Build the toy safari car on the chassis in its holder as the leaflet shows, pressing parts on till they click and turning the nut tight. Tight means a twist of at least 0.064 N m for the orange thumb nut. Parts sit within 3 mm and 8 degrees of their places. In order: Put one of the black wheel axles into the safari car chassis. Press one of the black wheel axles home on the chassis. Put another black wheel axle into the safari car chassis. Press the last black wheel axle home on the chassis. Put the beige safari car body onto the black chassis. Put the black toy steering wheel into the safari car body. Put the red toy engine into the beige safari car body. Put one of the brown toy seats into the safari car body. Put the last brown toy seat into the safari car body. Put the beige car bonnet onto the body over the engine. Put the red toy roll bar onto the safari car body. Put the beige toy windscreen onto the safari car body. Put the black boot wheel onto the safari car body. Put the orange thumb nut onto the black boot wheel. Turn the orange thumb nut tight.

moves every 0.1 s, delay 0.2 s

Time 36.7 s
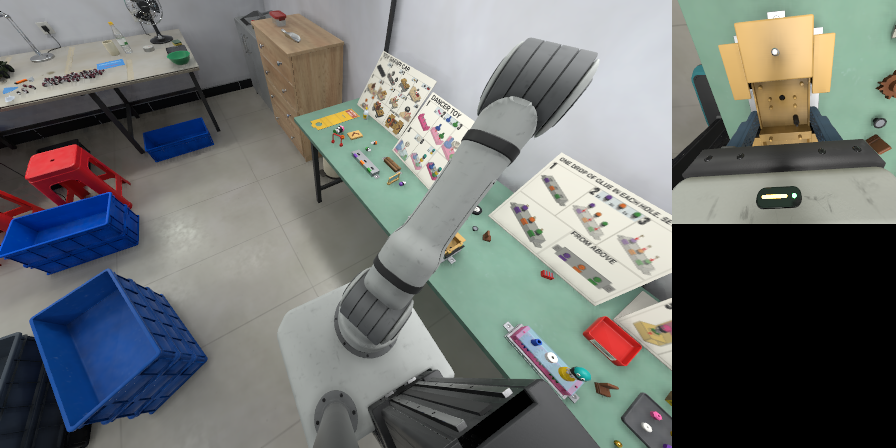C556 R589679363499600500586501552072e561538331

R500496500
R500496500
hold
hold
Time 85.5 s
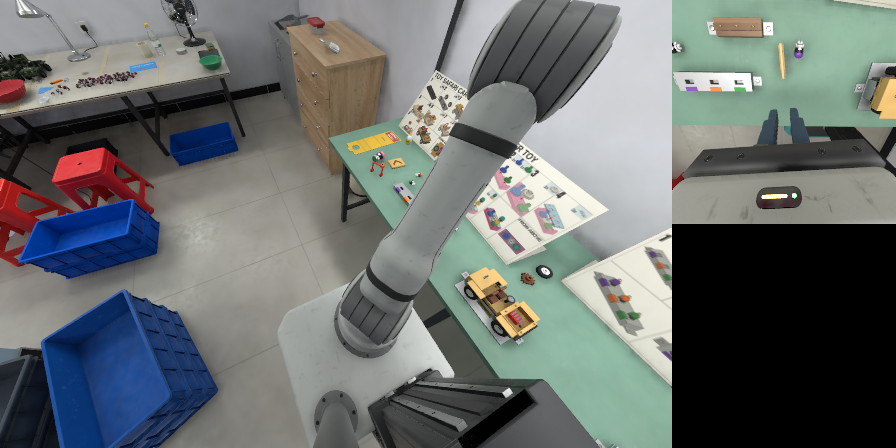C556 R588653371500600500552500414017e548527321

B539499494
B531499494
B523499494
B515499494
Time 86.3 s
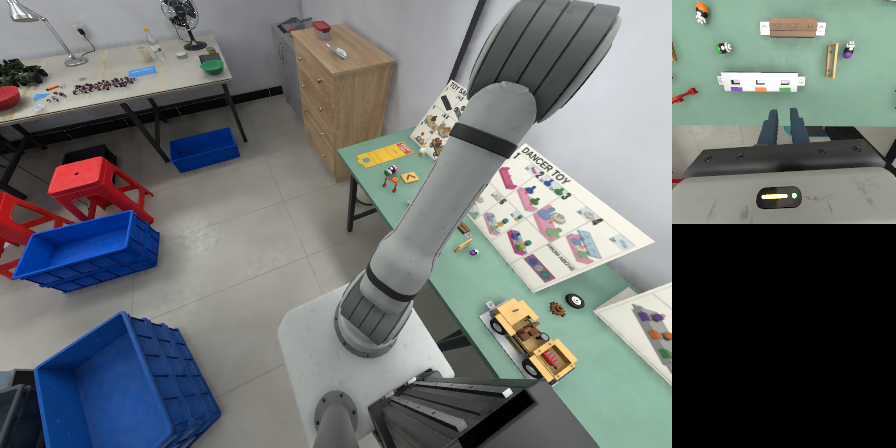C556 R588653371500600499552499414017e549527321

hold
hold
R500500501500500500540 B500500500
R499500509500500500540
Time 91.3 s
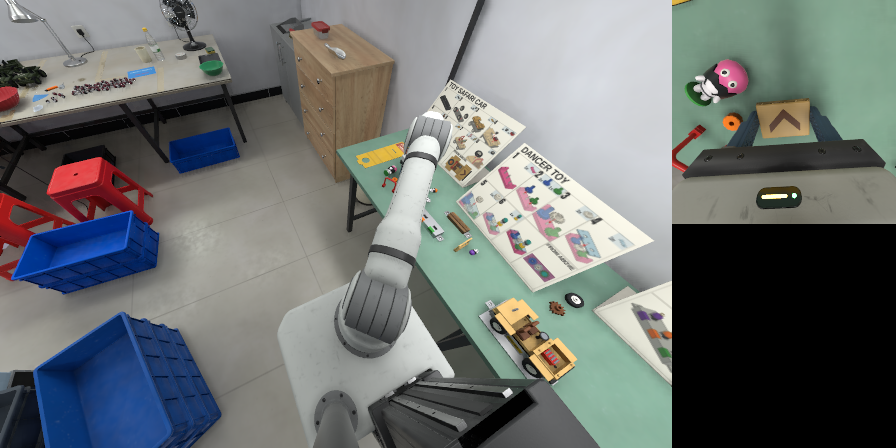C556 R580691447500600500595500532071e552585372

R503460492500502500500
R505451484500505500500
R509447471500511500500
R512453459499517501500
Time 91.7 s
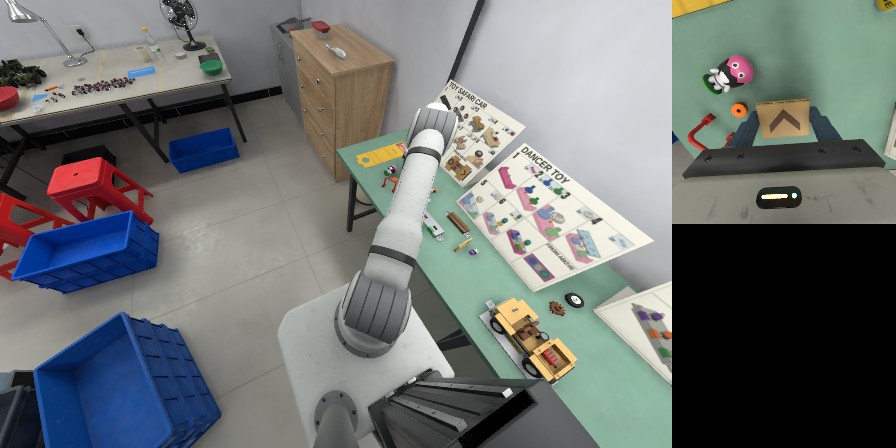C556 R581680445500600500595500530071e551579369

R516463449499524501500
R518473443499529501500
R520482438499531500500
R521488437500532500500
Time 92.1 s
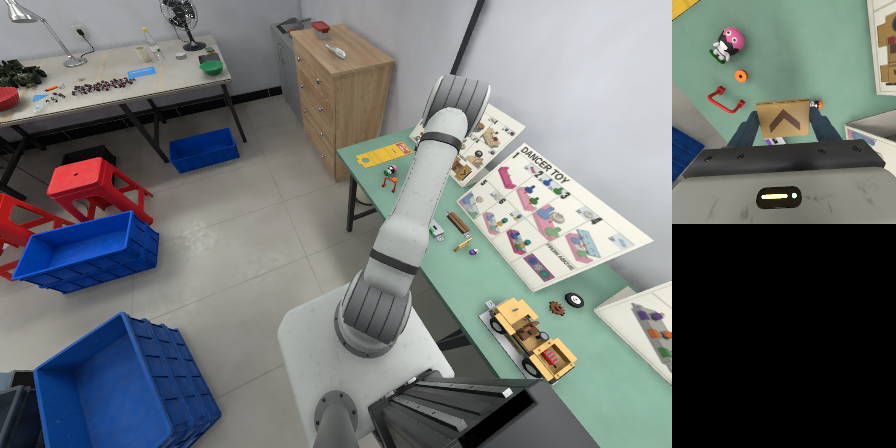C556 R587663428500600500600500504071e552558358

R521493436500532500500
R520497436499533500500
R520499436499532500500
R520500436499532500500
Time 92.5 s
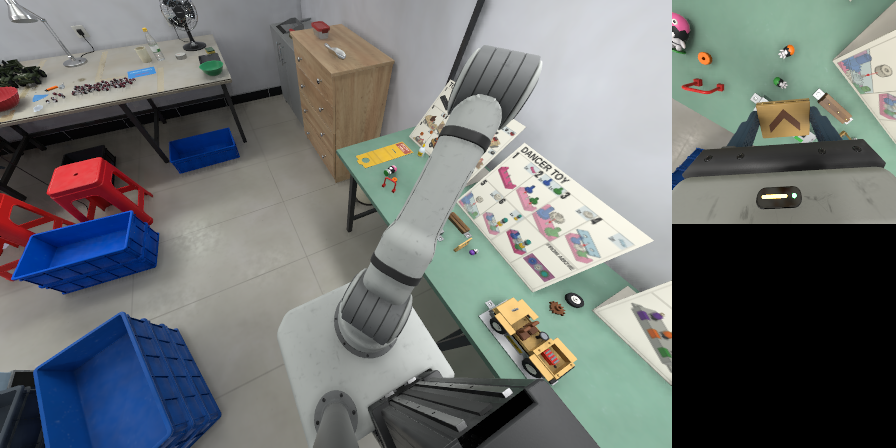C556 R595658403500600501592500460071e555543342

R521500436500532501500
R521500436500532501500
R521500436499532500500
R520500436499532500500
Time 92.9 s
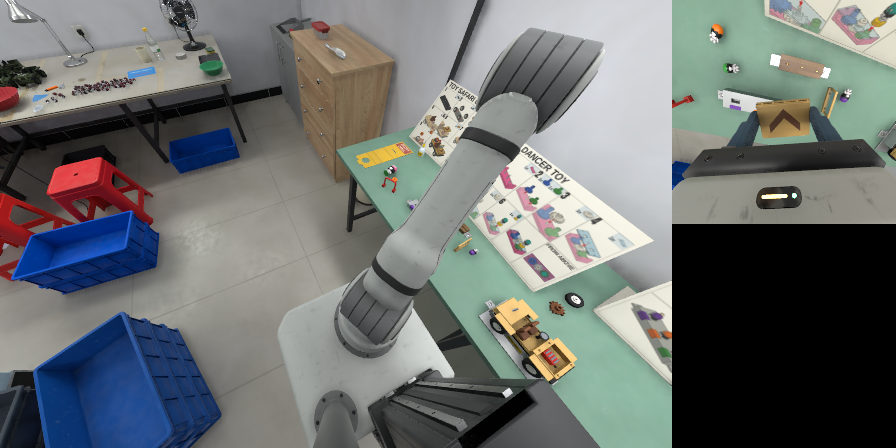C556 R603658377500600501565501424071e558535329

R520500436499532500500
R521500436499532500500
R521500436499532500500
R520500436500532500500
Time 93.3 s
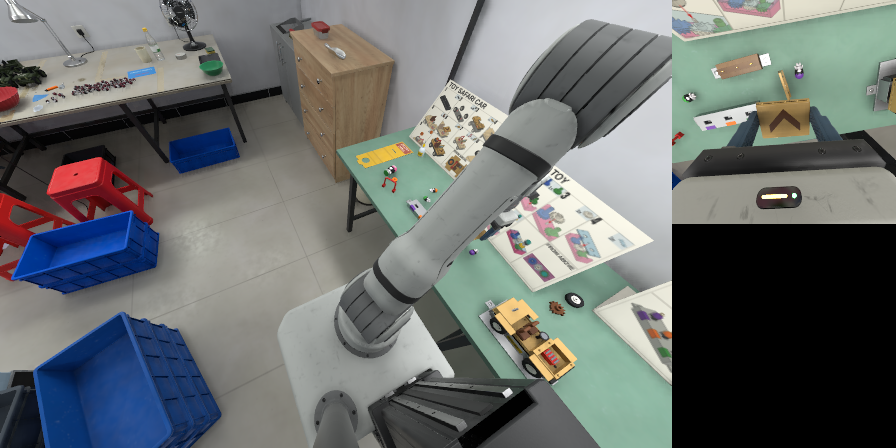C556 R612658351499600500524501403071e561530316

R520500436500532500500
R521500436499532499500
R521500436499532500500
R521500436499532500500
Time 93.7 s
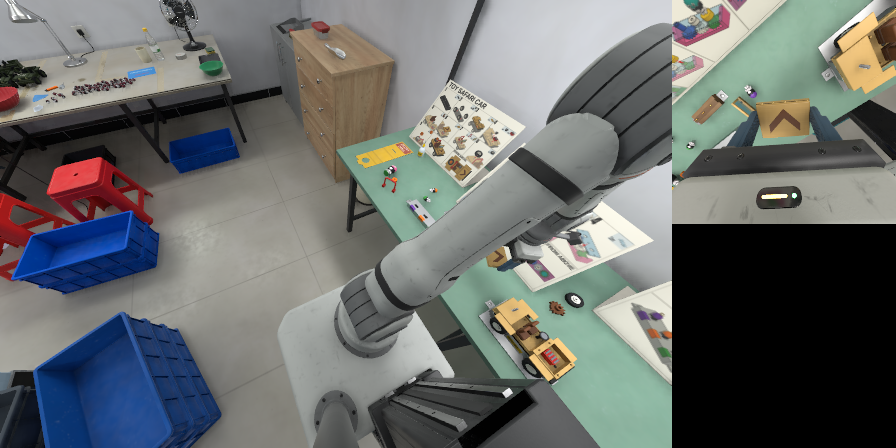C556 R620658325499600501479501402071e565528303

R521500435499532500500
R520500435499532500500
R521500436499531500500
R521500436499529500500
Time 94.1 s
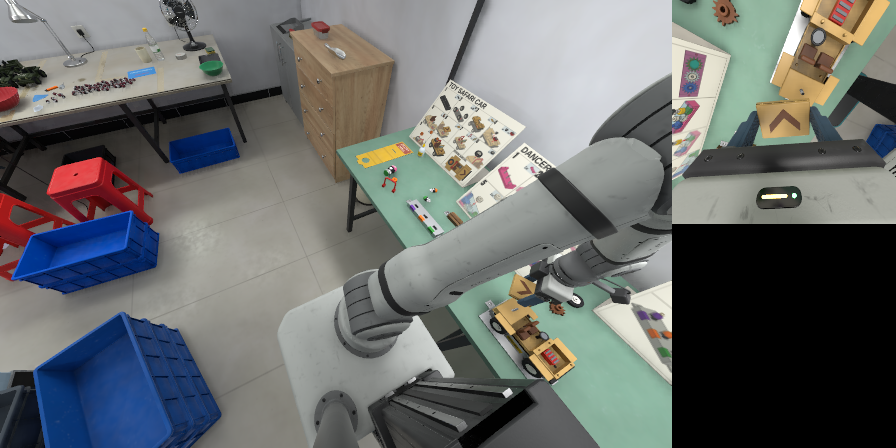C556 R628658303500600501443500418071e569528291

R521502436499523500500
R520506438499517500500
R518516448499510499500
R513525461499505500500
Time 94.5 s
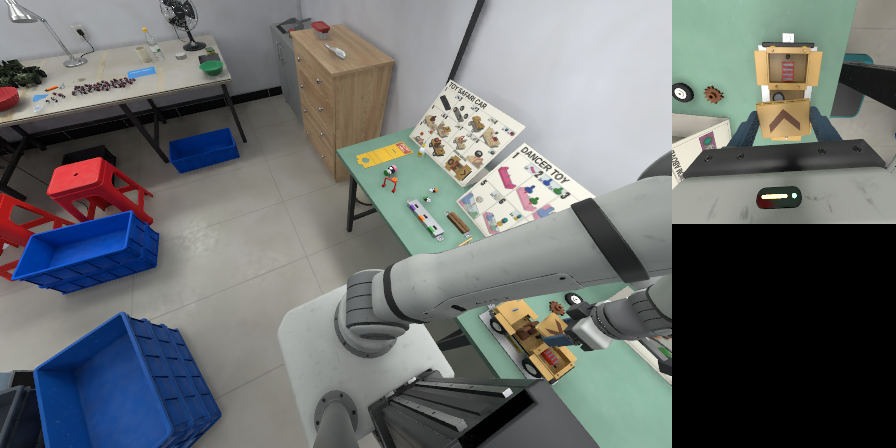C556 R637659274500600500414500450071e574531279

R508524478
R504516492
R501508499500500499500
R500504501
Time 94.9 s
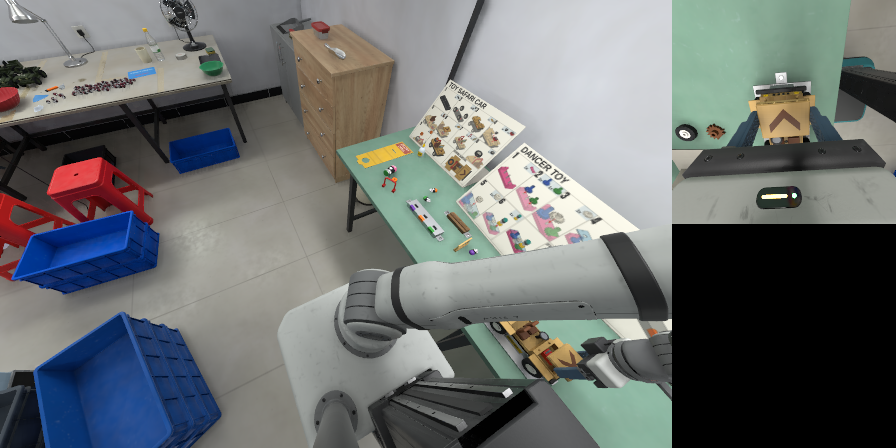C556 R642667260499600500410499456071e581537271

hold
hold
hold
R500500500
hold
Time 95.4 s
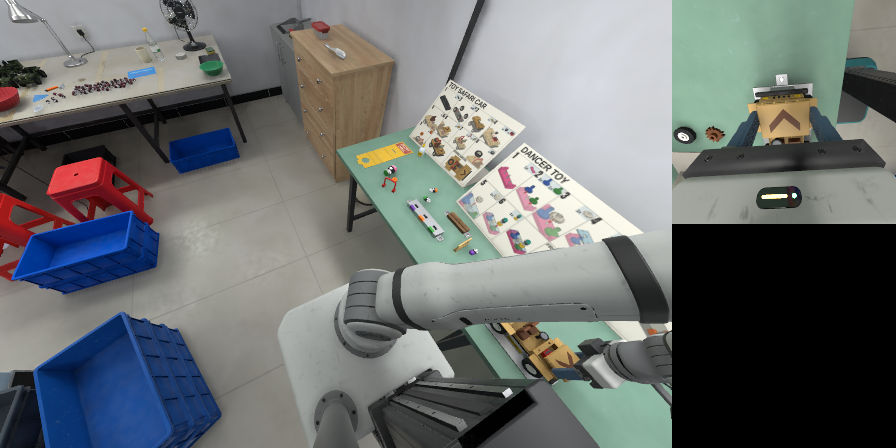C556 R642669260500600500410500456071e583538270

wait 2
R500504503
R500508505
R500510504
R500509502
R500508500
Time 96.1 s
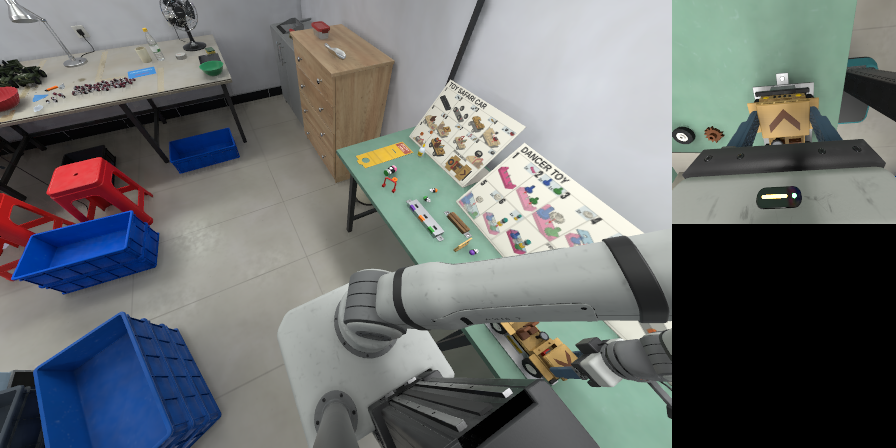C556 R642670261500600500410500456071e584539270

R500507500
R500504500
hold
hold
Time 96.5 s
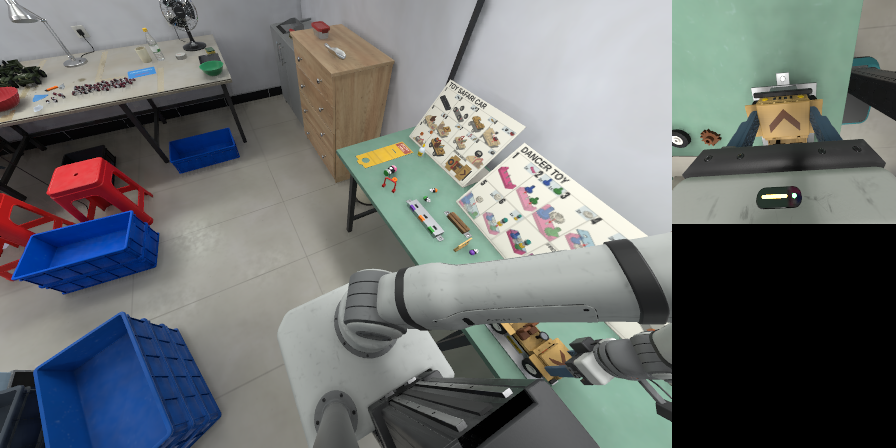C556 R642674261500600500410500456071e585541270

R500505500
R500507500
R500508500
R500509500
R500509500
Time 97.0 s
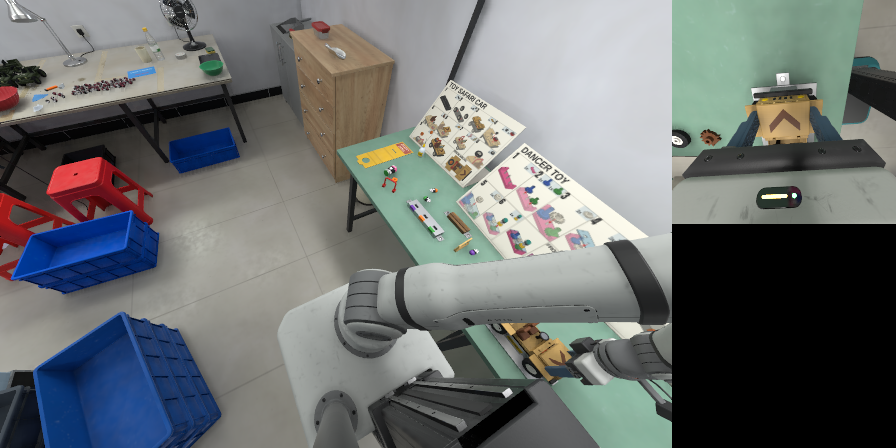C556 R642674261500600500410500456071e586541270

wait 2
R500504500
R500500500
R500498500
R500497500
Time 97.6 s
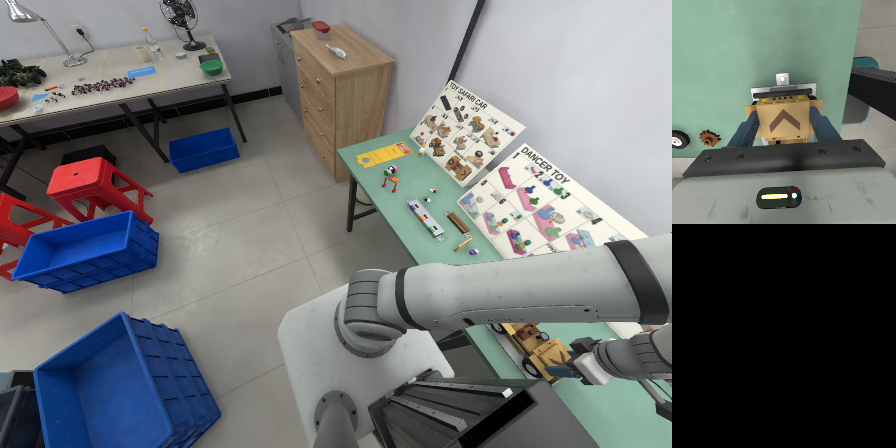C556 R642674261500600500410499456071e586541270

R500496500
hold
hold
hold
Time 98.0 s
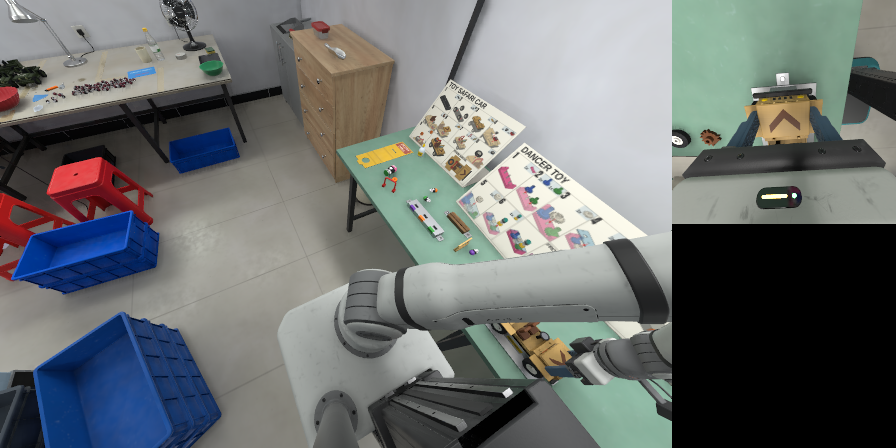C556 R642673261500600500410500456071e585541270

hold
R500501500
R500504500
hold
R500501500500500500513
hold
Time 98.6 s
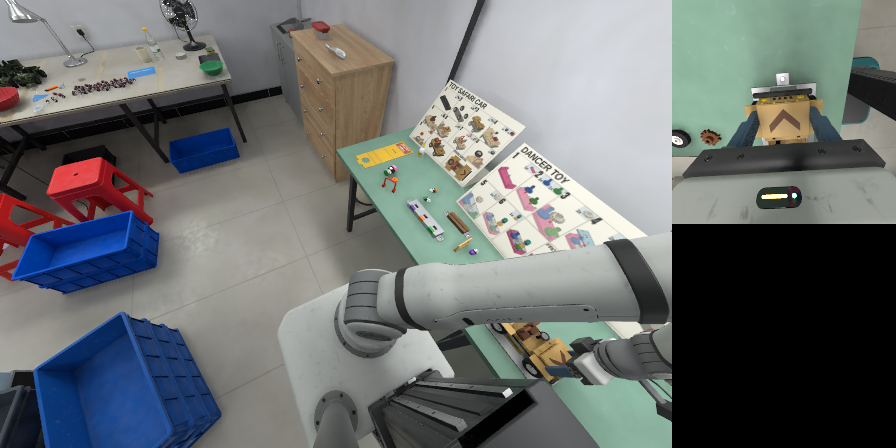C556 R642673261500600500410500456071e586541270

hold
hold
hold
hold
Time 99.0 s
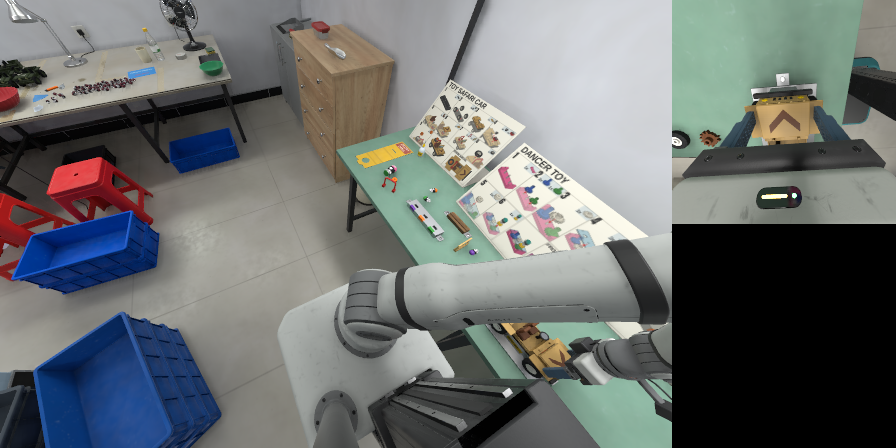C556 R642674261500600500410500456084e586541270

R500490501
R499479503500500500460
R494467512500500500460
R487462525500499500460
R479470541500498500460
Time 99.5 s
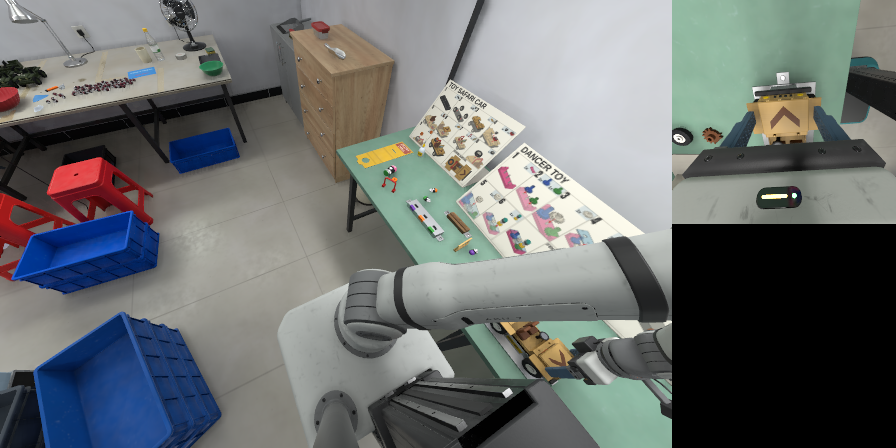C556 R642670262500600500410500456083e583539271

R473484553500497500464
R470495559501497501500
R470499560501496501500
R469500560500495500500
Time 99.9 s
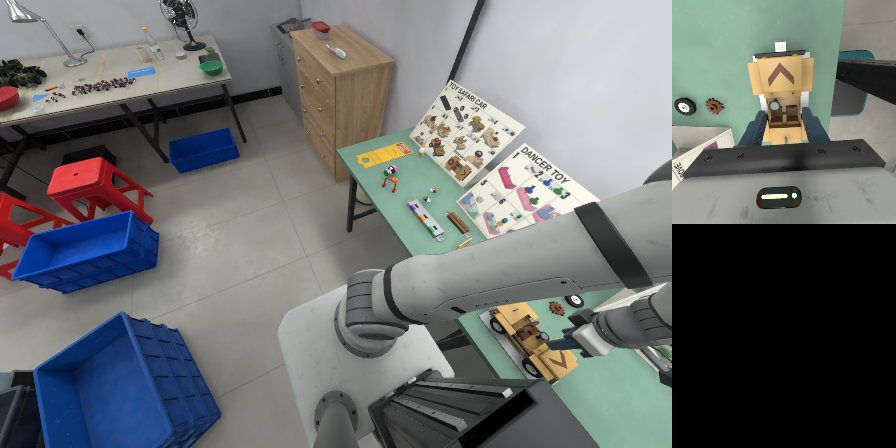C556 R634659276501600500411500454047e573530279

R469501560500495500500
R470500560501495500500
R470500560501495501500
R470500560501494500500
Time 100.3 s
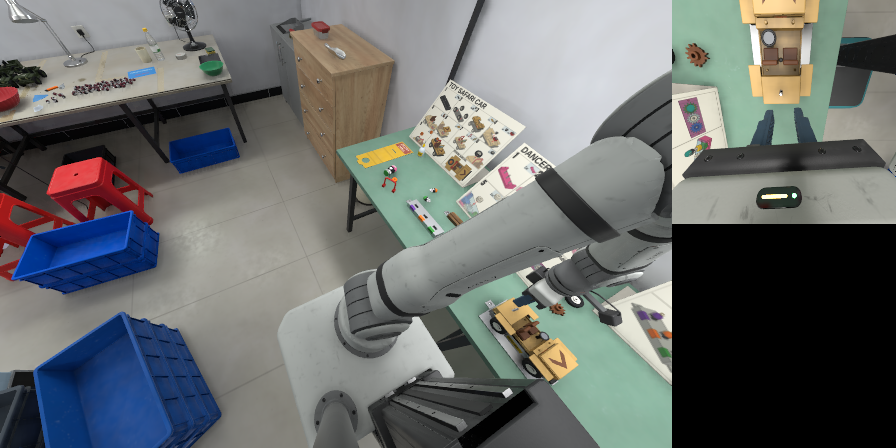C556 R621658300500600499414500449029e565526290

R469501561501494500500
R469501561501495501500
R469500561501495501500
R470500560501495500500
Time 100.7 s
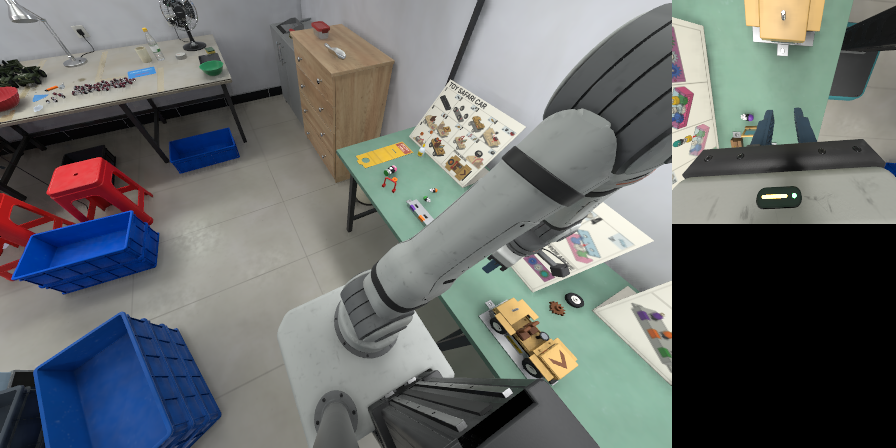C556 R610658321501600499418500443029e559524301

R469500560501494500500
R469500561501494501500
R469500561500495501500
R470500561501495500500
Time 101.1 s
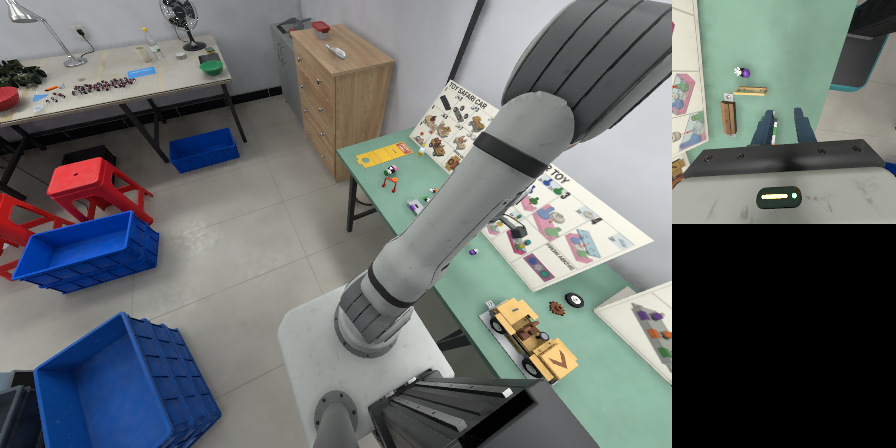C556 R596658348501600500423500437029e553525312

R470500561501495500500
R470500561501495501500
R469500561500495501500
R469501561501494500500
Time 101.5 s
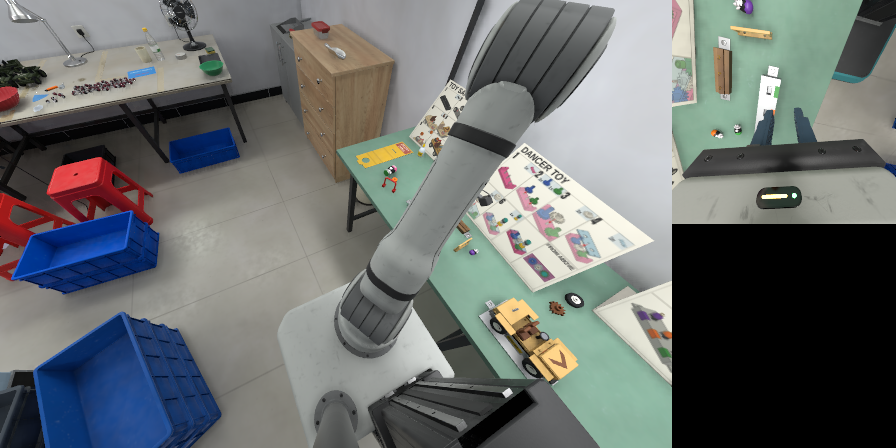C556 R583658372501600500428500431029e548528324

R469501560501494500500
R470500560501495501500
R470501560501496501500
R470506560501496500500
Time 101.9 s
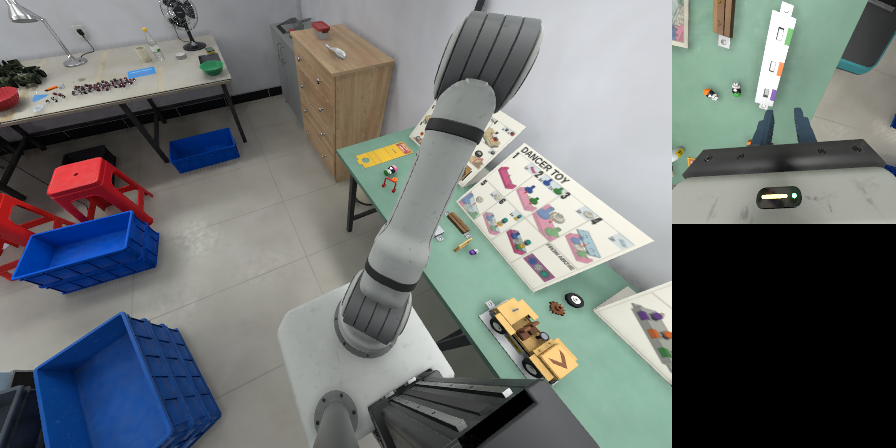C556 R571658395501600500433500426029e543533336

R471512557500497500500
R476522547500498500500
R483529534
R491527519
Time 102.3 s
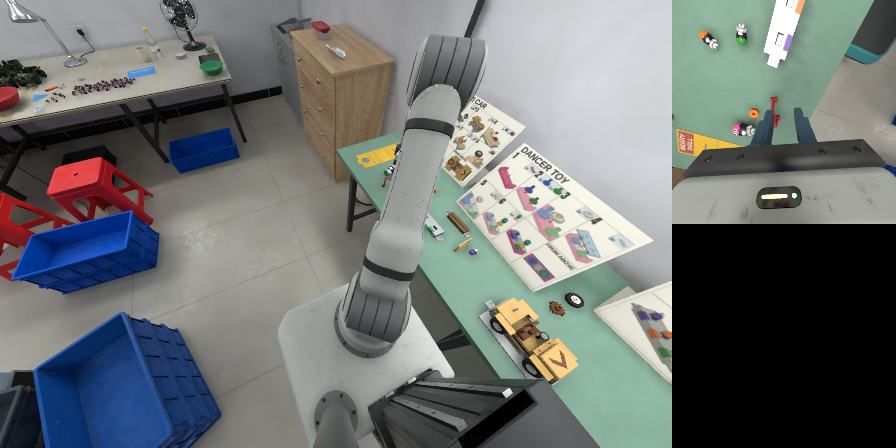C556 R558661419500600499437500422029e538543350

R497518508
R500509502
R500503500
hold
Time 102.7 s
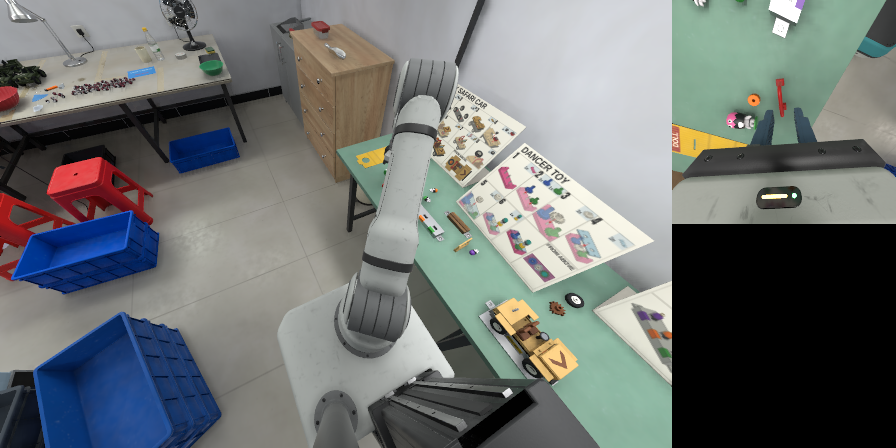C556 R553671428500600499438500422029e536552359

hold
hold
R503508500
R506517500
R505522500
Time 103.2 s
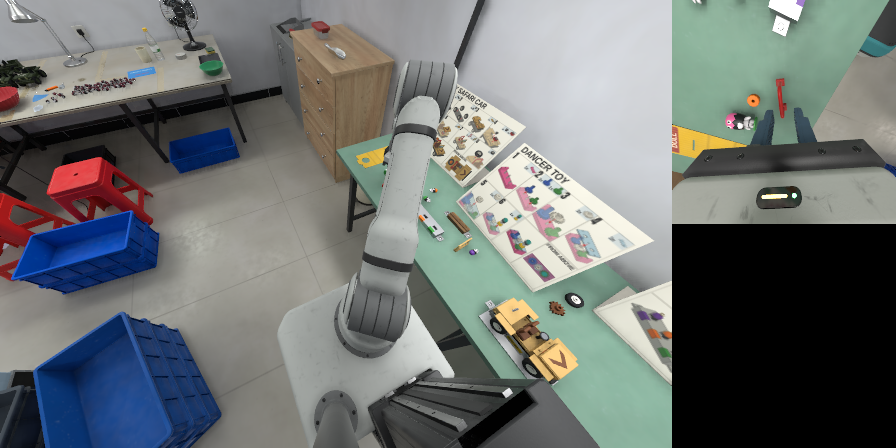C556 R553671429500600500438500422029e536553359

R502519500
R500512499
hold
hold
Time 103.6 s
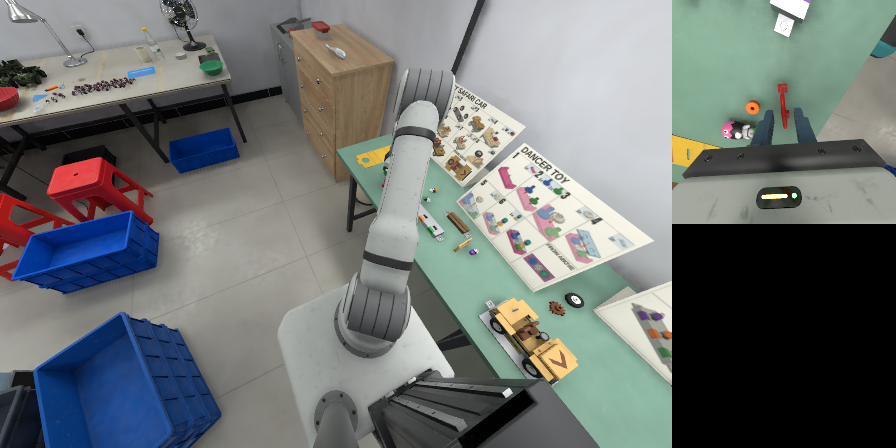C556 R555679429500600500438500422029e538557362

R500499500500500500471
hold
hold
hold
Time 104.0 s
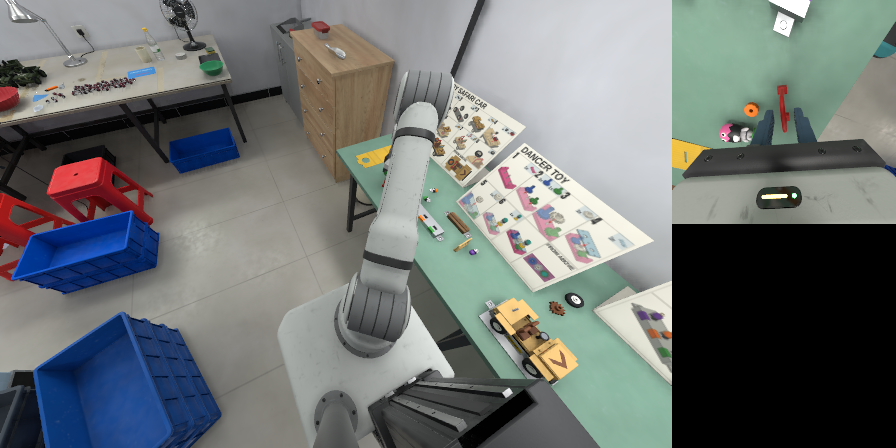C556 R555680429500600500438500422029e538558363

hold
hold
hold
hold
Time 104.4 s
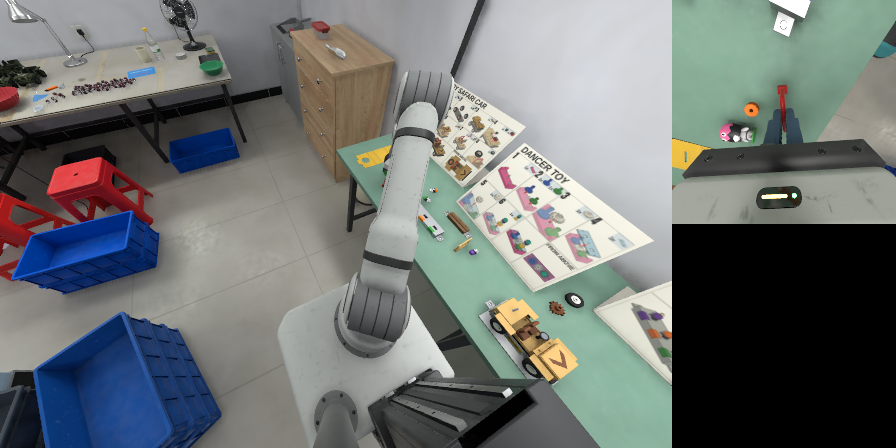C556 R555680429500600500438500422006e538558363

R500491499
R500480498
R503463494501501500500
R506453487500504500500
R512449476500510501500
R517454466499515501500
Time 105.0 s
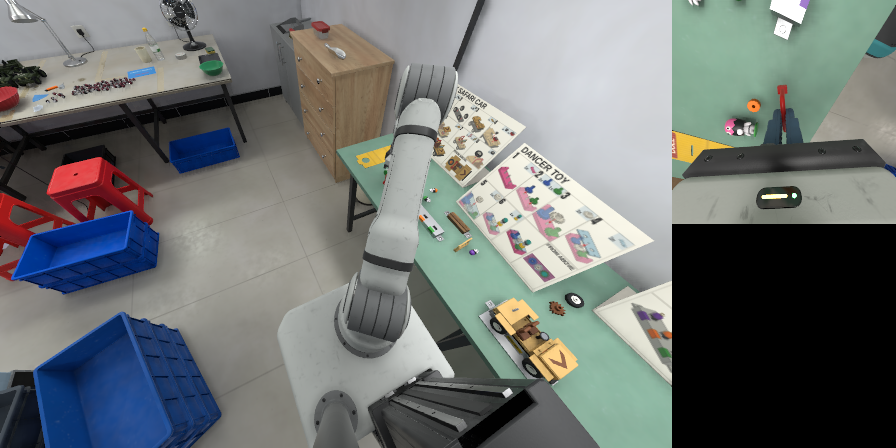C556 R555673428500600500437500422006e537553359

R523463457499519500500
R526471450499523500500
R527480446500525500500
R528486444500525500500
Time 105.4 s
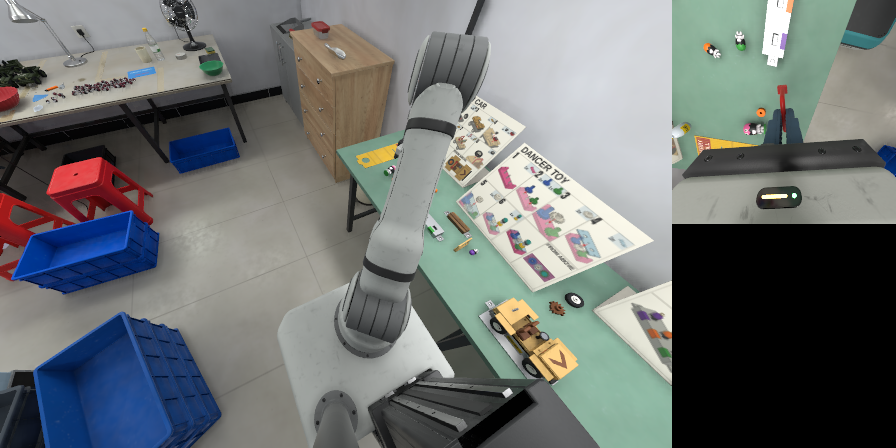C556 R562654416500600500424500435006e538538345

R529492444499525500500
R530496443499525500500
R530499443499525500500
R529500443499525500500
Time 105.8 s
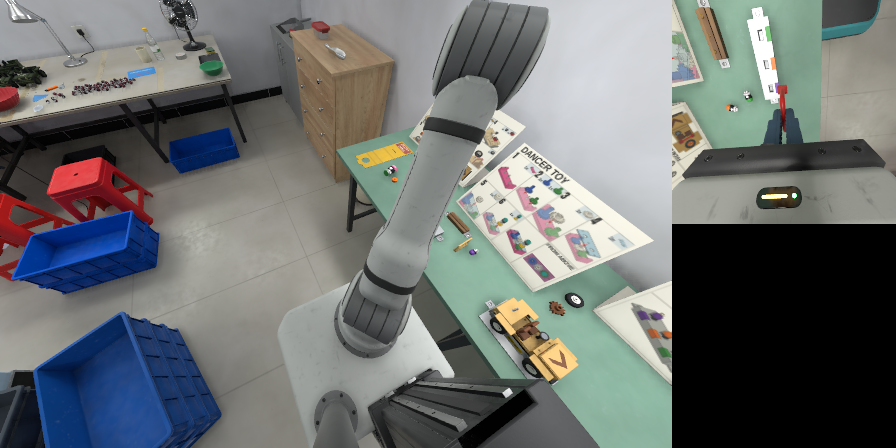C556 R572648396500600501408500461006e541528329

R529500443499525500500
R530500443499525500500
R530500442500525499500
R530500442500525499500
